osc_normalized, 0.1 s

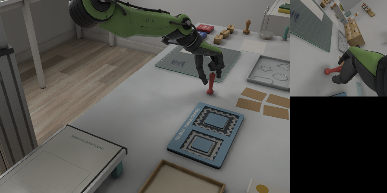R 452 -463 66, -1 -39 -92, 99 -12 4, 29, tips 15 16 125, 15 78 126, 6 44 73, -10 40 66. Camera -300 -963 549, 56 63 -54, 75 -67 0

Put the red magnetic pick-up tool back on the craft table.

[-0.001, 0.000, 0.017, -0.014, 0.008, -0.002, 0.38, 0.000, 0.000, 0.000, 0.000, 0.000, 0.000, 0.000, 0.000, 0.000, 0.000, 0.000, 0.000]
